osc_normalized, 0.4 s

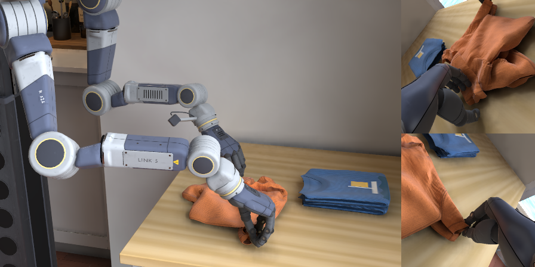R 596 -198 26, 0 0 -100, 91 42 0, 0, tips 13 45 125, 24 52 126, 3 45 124, -12 47 122, -28 49 110. L 453 90 19, 1 0 -100, -89 47 -1, 47, tips 15 -15 124, 21 -77 125, 4 -77 125, -13 -79 122, -28 -81 109. Base. Camera 781 -1324 707, -24 90 -36, 97 26 -1

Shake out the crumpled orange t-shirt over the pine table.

[0.000, 0.000, 0.000, 0.000, 0.000, 0.000, 1.00, 0.000, 0.000, 0.000, 0.000, 0.000, 0.000, 0.000, 0.000, 0.000, 0.000, 0.000, 0.000, 0.000, 0.000, 0.000, 0.001, 0.003, -0.005, 0.000, 0.000, 0.000, 0.22, 0.000, -0.036, 0.000, -0.001, 0.036, -0.002, 0.000, 0.032, -0.005, -0.001, 0.037, -0.003, 0.000, 0.025, 0.000, 0.000, 0.000, 0.000]
